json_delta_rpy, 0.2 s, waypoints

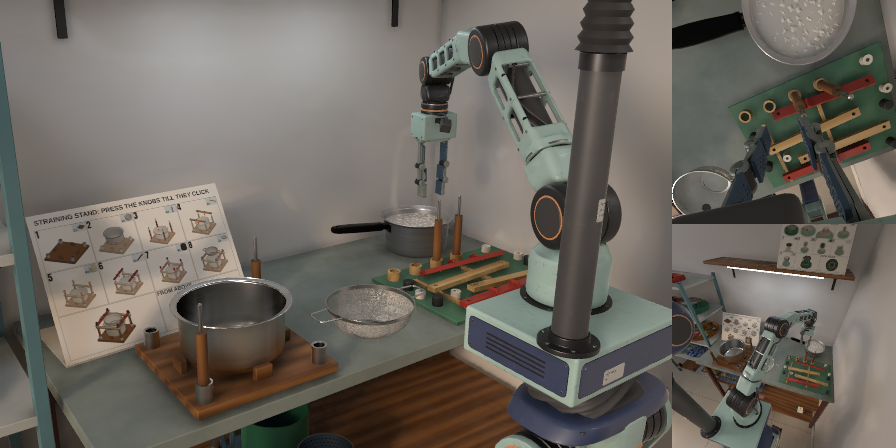R 601 -215 1080, -1 0 -100, -14 -99 1, 41. Base. Camera -655 961 1551, 77 -55 -32, -58 -82 1

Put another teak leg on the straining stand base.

{"arm": {"position": {"x": 0.8, "y": -27.2, "z": -3.1}, "rotation": {"roll": -0.3, "pitch": -0.1, "yaw": 0.0}}}
